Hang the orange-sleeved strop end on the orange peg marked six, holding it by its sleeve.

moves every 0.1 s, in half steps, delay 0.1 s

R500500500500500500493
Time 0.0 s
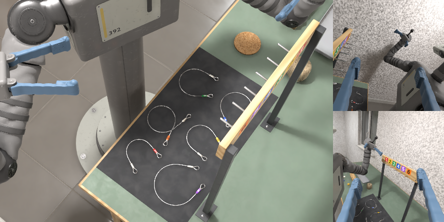C565 R459707373597507523524467409124e400785346 L559716426420507441443463573124e604794473

R507504495502500504500
R519512490509500508486
R536524481519502515500
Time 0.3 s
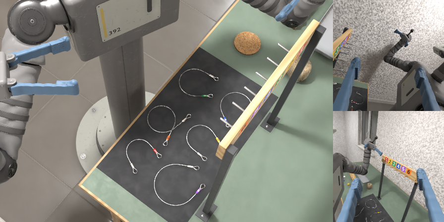C565 R459707373597507523524467409124e400785346 L559716426420507441443463573124e604794473

R552534474527502522488
R563542467533504528500
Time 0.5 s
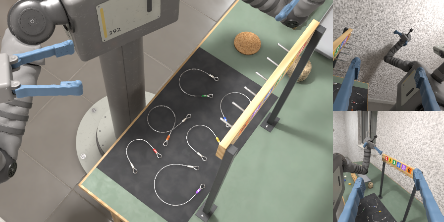C565 R461708372597510524525472408110e400785346 L559716426420507441443463573124e604794473

R569548463536506530493
R574554464539510533500e504498498
